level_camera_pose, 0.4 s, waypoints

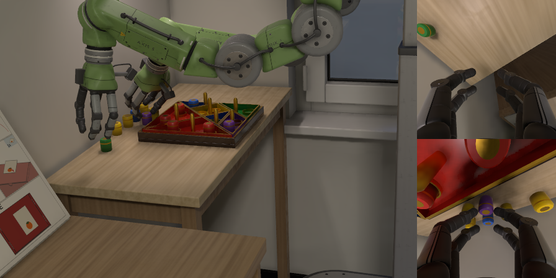R -212 556 1794, -35 84 42, -77 0 -64, 28, tips 18 -23 147, 18 21 147, -18 21 146, -18 -21 146. L -279 487 1432, -15 98 -9, 52 0 -86, 38, tips 18 27 147, 18 -27 146, -18 -27 146, -18 27 146. Base. Camera 1340, -2 34 94, 100 6 0
R447639699465584542423500436028t500500500i500500500m500500500r500500500 L430622608485598491552500414038t500500500i500500500m500500500r500500500 B500500500

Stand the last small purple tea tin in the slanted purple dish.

R447641698465584542423500436009t500506498i500490497m500491498r500509498 Li500499500
